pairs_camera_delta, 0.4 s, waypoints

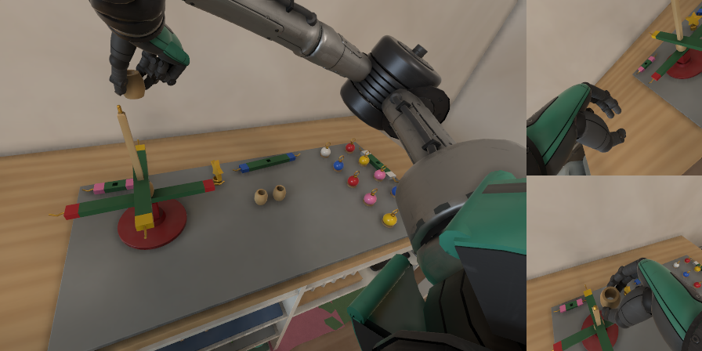R -200 -145 379, -57 50 65, 35 -57 74, 29, tips 15 23 125, 24 67 126, 7 67 125, -10 42 57, -22 42 51. L -465 35 211, -10 75 66, 14 67 -73, 26, tips 15 -27 124, 24 -67 125, 6 -68 125, -10 -40 66, -22 -39 60. Base. Head -40 34. Camera 518, 10 -75 -65

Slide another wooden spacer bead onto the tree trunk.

R: position x=-32 y=-2 z=-3 rotation rx=+2.3 ry=-0.5 rz=+3.3 grip=-15 thumb thumb_x=+1 thumb_y=+10 thumb_z=-2 index index_x=-1 index_y=-4 index_z=-1 middle middle_x=+0 middle_y=-4 middle_z=-1 ring ring_x=+0 ring_y=+0 ring_z=+0 little little_x=+0 little_y=+0 little_z=+0 | L: position x=+1 y=+0 z=+0 grip=+1 thumb thumb_x=+0 thumb_y=+1 thumb_z=+1 index index_x=+0 index_y=+0 index_z=+0 ring ring_x=+0 ring_y=+0 ring_z=+0 little little_x=+0 little_y=+0 little_z=+0 | base forward=+0 left=+0 turn_left=+0.1 | head pan=+0.0 tilt=-0.1
